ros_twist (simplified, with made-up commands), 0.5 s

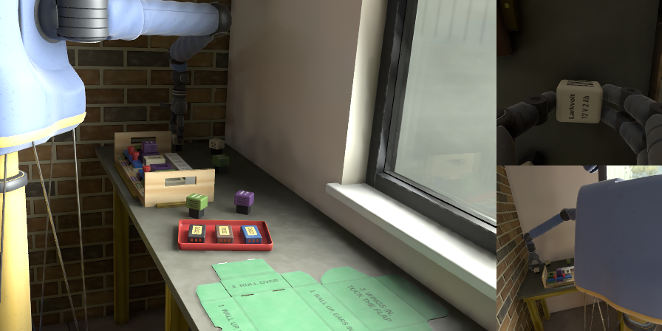R 903 -131 924, 0 1 -100, 81 58 0, 51, tips 0 -38 177, 15 36 178, -15 36 178. Base. Camera -1278 -1197 1518, 91 31 -28, 33 -94 6

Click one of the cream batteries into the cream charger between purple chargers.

twist: {linear: {x: 0.000, y: 0.000, z: 0.031}, angular: {x: 0.00, y: 0.00, z: 0.00}}
gripper: {position: 0.033}
thumb: {thumb_x: 0.000, thumb_y: 0.060, thumb_z: -0.022}
index: {index_x: 0.000, index_y: -0.044, index_z: -0.014}
middle: {middle_x: 0.000, middle_y: -0.045, middle_z: -0.014}
cmd_vel: {linear: {x: 0.000, y: 0.000}, angular: {z: 0.000}}
